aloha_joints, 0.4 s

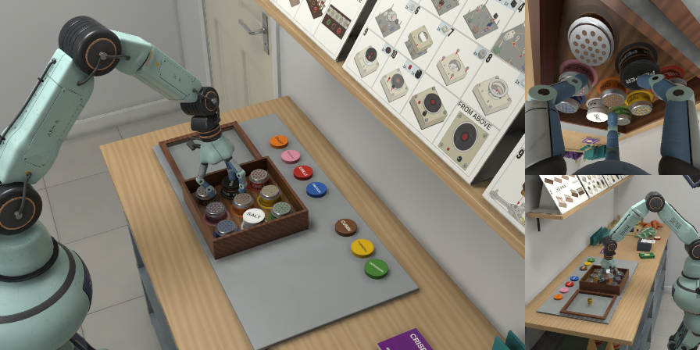R joints -16 34 103 -26 38 36, 513 85 950, 13 -23 -97, 99 3 13, 79, tips 0 -48 147, 40 25 146, -41 24 147. Torso joints 318. Base. Camera 123 -1206 2052, 28 73 -62, 92 -39 -5
[-0.284, 0.595, 1.790, -0.456, 0.671, 0.630, 0.56, 0.000, -0.048, 0.147, 0.040, 0.025, 0.146, -0.041, 0.024, 0.147, 0.318, 0.000, 0.000, 0.000]

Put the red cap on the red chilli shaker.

[-0.234, 0.629, 1.585, -0.258, 0.770, 0.421, 0.36, 0.000, -0.043, 0.146, 0.038, 0.022, 0.147, -0.037, 0.022, 0.147, 0.318, 0.000, 0.000, 0.000]
